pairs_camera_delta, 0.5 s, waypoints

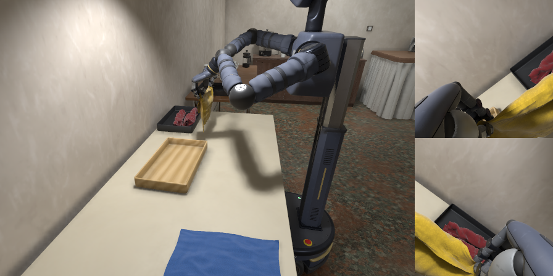R 8 -312 1420, -6 89 45, -98 -14 15, 0, tips 16 37 123, 21 48 125, 3 46 125, -13 47 122, -27 49 109. L -38 -212 1215, -5 89 45, 98 13 -15, 0, tips 15 -39 125, 23 -51 126, 4 -50 125, -13 -47 122, -28 -49 109. Base. Camera 1409, -1 -90 -44

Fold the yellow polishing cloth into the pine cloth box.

R: position x=+0 y=+0 z=-2 rotation rx=+0.1 ry=+0.0 rz=+0.0 thumb thumb_x=+3 thumb_y=+26 thumb_z=-11 index index_x=-2 index_y=-15 index_z=-7 middle middle_x=+2 middle_y=-6 middle_z=-4 ring ring_x=+0 ring_y=+1 ring_z=+0 little little_x=+0 little_y=+0 little_z=+0 | L: position x=+0 y=+0 z=-1 rotation rx=+0.0 ry=+0.1 rz=-0.1 thumb thumb_x=+4 thumb_y=-30 thumb_z=-14 index index_x=-4 index_y=+17 index_z=-8 middle middle_x=+1 middle_y=+8 middle_z=-4 ring ring_x=+0 ring_y=-1 ring_z=+0 little little_x=+0 little_y=+0 little_z=+0 | base forward=+3 left=+0 turn_left=+11.3
